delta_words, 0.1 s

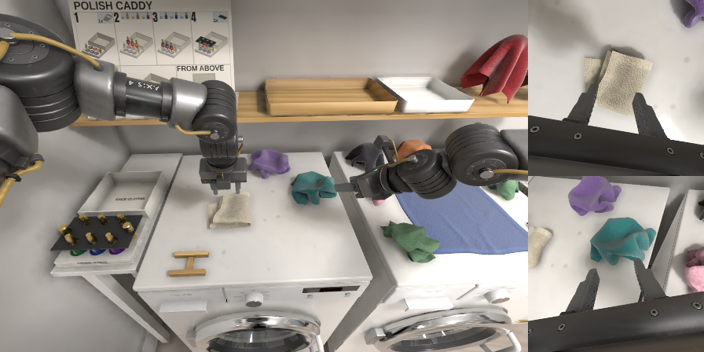R 229 420 445, -38 70 61, 85 0 53, 51. L -106 443 446, -7 96 27, 99 5 9, 50. Base. Head -3 41. Camera 558, 0 66 75, 100 0 0

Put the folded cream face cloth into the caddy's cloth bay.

R right 0 L left 13 down 12 away 5 tipnear 2 cw 6 tipright 1 close 3 E500500
